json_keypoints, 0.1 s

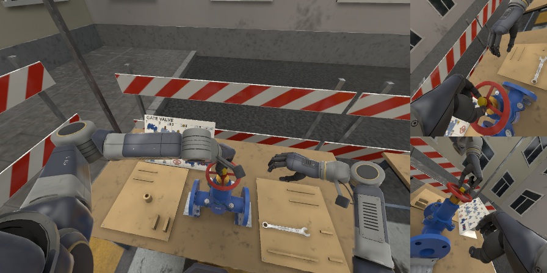R 477 -201 1023, 17 42 -89, 34 82 45, 40, tips 15 19 125, 21 74 125, 4 74 125, -12 75 122, -27 77 109. L 431 1 1068, -2 0 -100, -86 51 1, 8, tips 15 -30 124, 15 -62 125, 7 -44 68, -10 -41 61, -21 -40 55. Base. Camera 114 13 1540, 70 12 -70, 17 -99 0
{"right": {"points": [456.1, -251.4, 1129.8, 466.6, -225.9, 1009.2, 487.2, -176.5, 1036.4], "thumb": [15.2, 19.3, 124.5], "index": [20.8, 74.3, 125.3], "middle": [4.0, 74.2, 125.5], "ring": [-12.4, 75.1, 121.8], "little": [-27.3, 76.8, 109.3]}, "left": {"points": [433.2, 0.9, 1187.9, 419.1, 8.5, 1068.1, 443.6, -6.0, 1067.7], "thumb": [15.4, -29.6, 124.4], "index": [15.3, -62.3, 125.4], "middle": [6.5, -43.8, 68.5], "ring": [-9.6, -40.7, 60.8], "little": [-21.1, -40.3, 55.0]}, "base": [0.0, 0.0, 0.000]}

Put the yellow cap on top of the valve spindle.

{"right": {"points": [456.2, -251.4, 1129.8, 466.6, -226.0, 1009.2, 487.2, -176.7, 1036.3], "thumb": [15.0, 19.4, 125.2], "index": [20.8, 74.7, 125.2], "middle": [4.0, 73.8, 125.0], "ring": [-12.4, 74.9, 121.8], "little": [-27.3, 76.4, 109.4]}, "left": {"points": [433.3, 0.7, 1187.7, 422.8, 6.2, 1067.9, 440.0, -4.0, 1067.6], "thumb": [15.8, -35.2, 122.6], "index": [15.9, -57.6, 124.1], "middle": [6.4, -43.7, 68.3], "ring": [-9.8, -40.9, 60.8], "little": [-20.8, -39.7, 55.3]}, "base": [0.0, -0.2, 0.000]}
